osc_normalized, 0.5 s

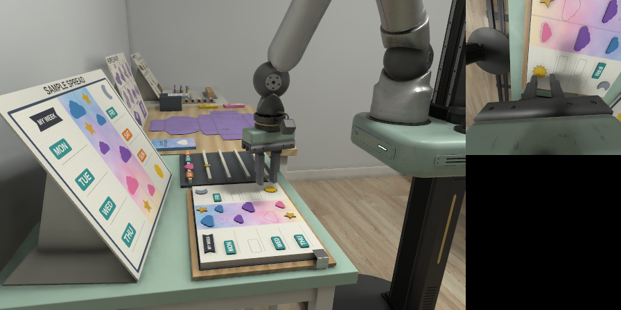R 437 152 50, 0 0 -100, 96 29 0, 25. Base. Camera 602 855 356, -11 -94 -33, -99 12 1

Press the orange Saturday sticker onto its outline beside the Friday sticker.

[0.600, -0.355, 0.069, 0.000, 0.000, -0.218, 0.55, 0.000, 0.000, 0.000]
